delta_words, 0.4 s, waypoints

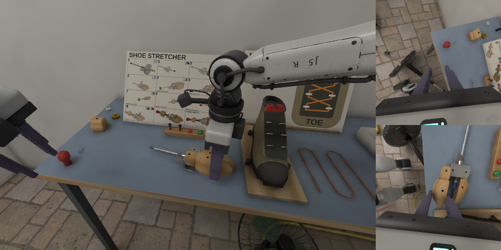R 75 353 297, 0 100 -1, 33 0 95, 39. L -327 281 255, -8 94 33, 33 -29 90, 44. Base. Head 4 36. Camera 425, 0 58 81, 100 0 0

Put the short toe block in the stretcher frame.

R left 1 down 7 tipaway 0 close 9 L right 0 B500500500
